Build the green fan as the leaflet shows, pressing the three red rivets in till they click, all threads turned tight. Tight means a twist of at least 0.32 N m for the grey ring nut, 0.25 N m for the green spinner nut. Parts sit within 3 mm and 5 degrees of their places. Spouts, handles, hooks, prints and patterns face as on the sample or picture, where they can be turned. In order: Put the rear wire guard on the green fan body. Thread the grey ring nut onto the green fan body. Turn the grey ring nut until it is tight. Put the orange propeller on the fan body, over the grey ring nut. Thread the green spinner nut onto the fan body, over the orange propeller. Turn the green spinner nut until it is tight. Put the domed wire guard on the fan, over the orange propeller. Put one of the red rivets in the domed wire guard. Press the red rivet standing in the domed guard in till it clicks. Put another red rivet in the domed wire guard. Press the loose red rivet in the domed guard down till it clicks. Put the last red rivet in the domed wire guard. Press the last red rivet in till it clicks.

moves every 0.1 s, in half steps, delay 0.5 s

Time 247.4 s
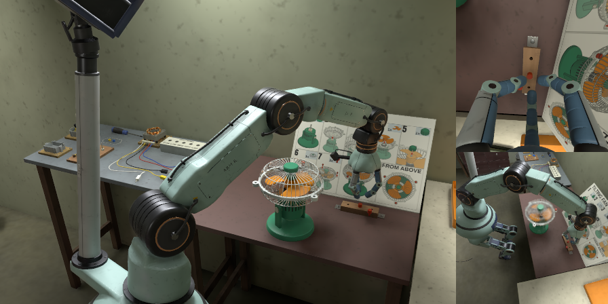C526 R596683531498600499577502564022t500481646i517510647m483509647e526592489

R500518500
R500504500500498500500
R500500500
hold
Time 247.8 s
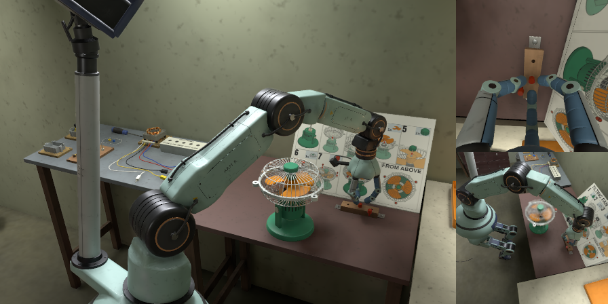C526 R596689530498600499577502564022t500481646i517510647m483509647e527593489

Rt500505500i496497500m504498500
hold
Ri495497500m504498500
Rt500505500i495498500m505498500
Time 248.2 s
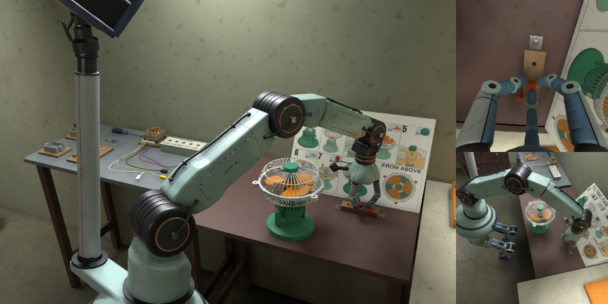C526 R596692530498600499577502564022t500481646i517510647m483509647e528594489

Ri495498500m504498500
Rt500505500i495497500m505497500
R500500500t500502499i496498498m503498498
Rt500505497i492496495m507495495
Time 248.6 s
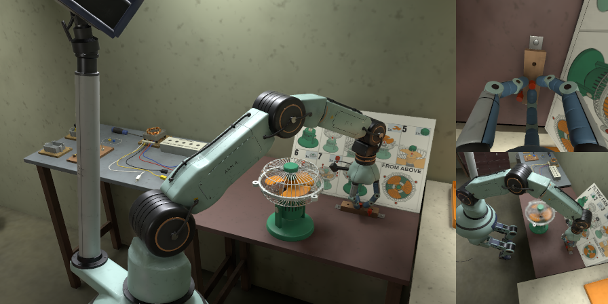C526 R596692530498600499577502564015t500485646i514508647m486508647e528594489

R500500500t500506496i491495494m509494494
R500490500m509495495
R498476499
R496460494500498500500i493496496
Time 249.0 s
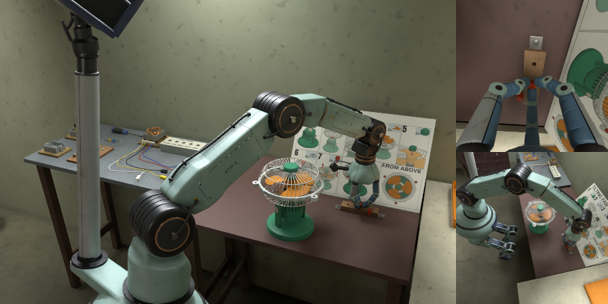C526 R596692530498600499577502564010t500488647i511506648m488507648e528594489

R493446488500492500500
R479428470500472500500
R466416452500450500500
R457412437500436500500
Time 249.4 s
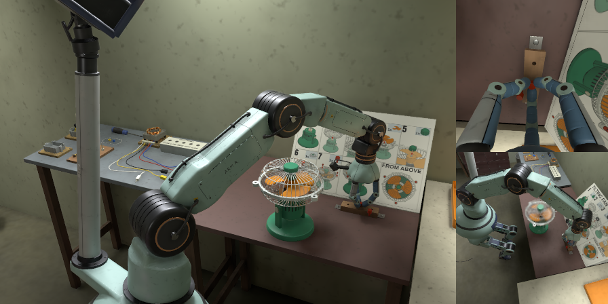C526 R596690530498600499577502564008t500488646i510506646m489506647e527594489

R454416431499428502500
R447418425499422502500
R442424423499422502500
R432434425499422502500
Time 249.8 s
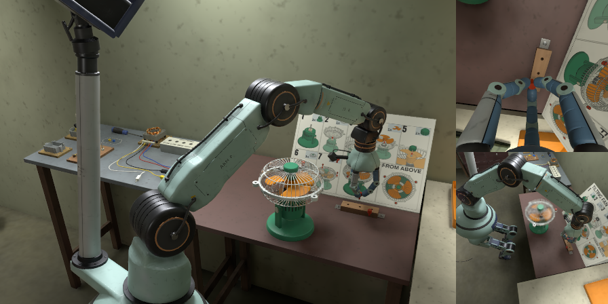C526 R594679527498600499570502572008t500488646i510506647m489506647e523585486

R422446427497422501500
R410460438497428501500
R404474455499436502500
R416486472499456502500
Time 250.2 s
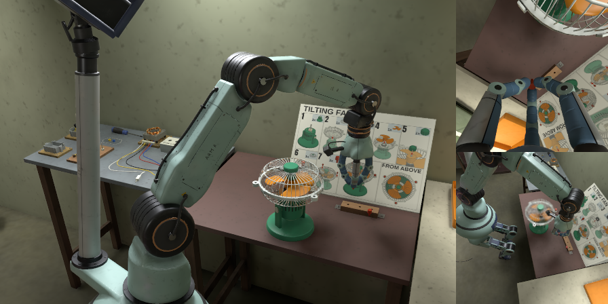C526 R583658510499600500516500599008t500488646i511506647m489506647e510566476

R434494485499476502500
R465500494
hold
hold
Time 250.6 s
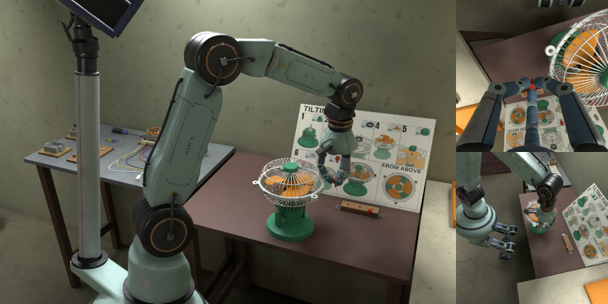C526 R565647495499600500461499592008t500488646i511506647m489506646e492553465

hold
R497516501497500501500t500507496i490495494m510494494
R495532502t500511494i485491491m515491491
R497530501t500513493i483490489m517490489
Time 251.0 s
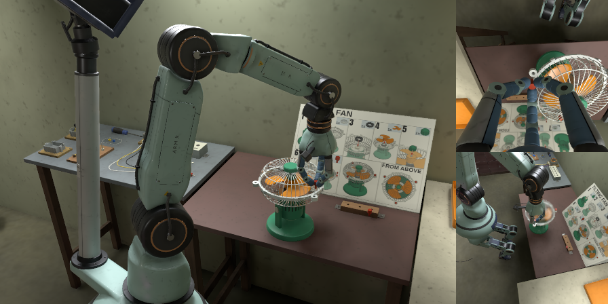C526 R553645492498600500447499585008t500488646i511506647m489506646e479548461

R500520500
R500514500
R500512500
R500512500
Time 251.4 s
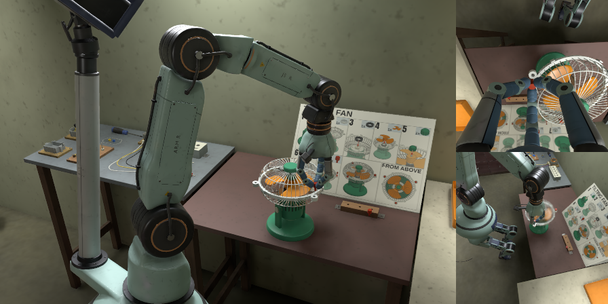C526 R553648492498600499447500585008t500488646i510506646m489506646e480548461

R500514500
R500514500
hold
hold
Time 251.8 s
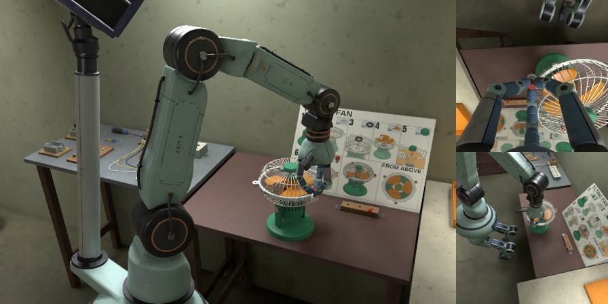C526 R553652492498600499447500585007t500489646i510505646m490506646e482548462

R500502500t500506497i492496496m508495496
R500498500t500501500i499500500m501500500
Rt500498500i502501500m498501500
R501500498t500497500i502501500m498501500
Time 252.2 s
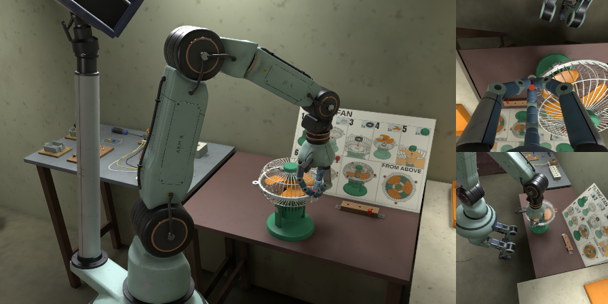C526 R553653492498600499447500585007t500489646i510505646m490506646e482549462

R501496498
R501488498
R502474496502500501500
R502466496504500502500i501501500
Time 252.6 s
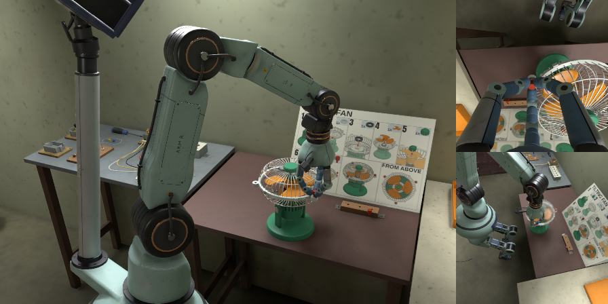C526 R553653492498600499447500585009t500488646i511506646m489507647e482549462

R501478498t500499500i502501500m499501500
hold
R502498501i501501500
Rt500499500i501501500
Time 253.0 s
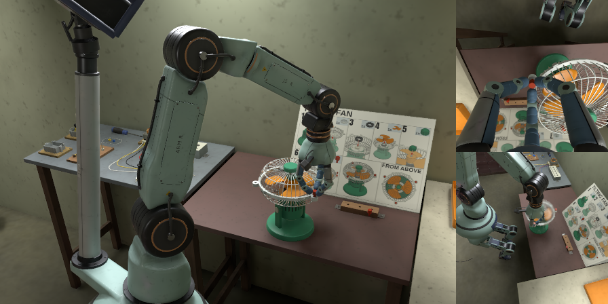C526 R553651492498600499447500585013t500485646i512506646m487507646e482548462

R503502495m499500500
R513510477
R525520463
R522544468
